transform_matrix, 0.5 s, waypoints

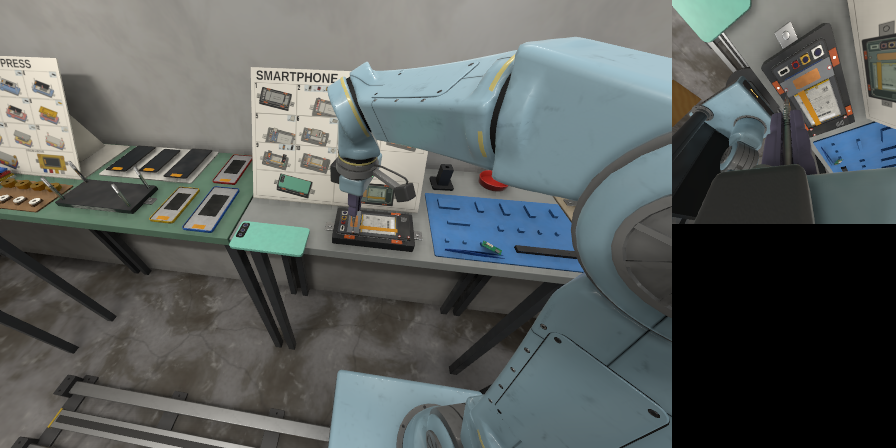R 380 211 99, 1 0 -100, 95 -30 1, 7. Base. Head 8 46. Camera 19 195 427, 69 10 -72, 14 -99 0
matrix: 0.305 0.952 0.007 0.380 0.953 -0.305 0.000 0.211 0.003 0.007 -1.000 0.099; gripper: 0.007
base: 0.000 0.000 0.000
head: 0.141 0.802

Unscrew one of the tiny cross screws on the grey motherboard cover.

matrix: -0.410 0.912 -0.004 0.385 0.912 0.410 0.002 0.210 0.003 -0.003 -1.000 0.099; gripper: 0.000
base: 0.000 -0.001 0.000
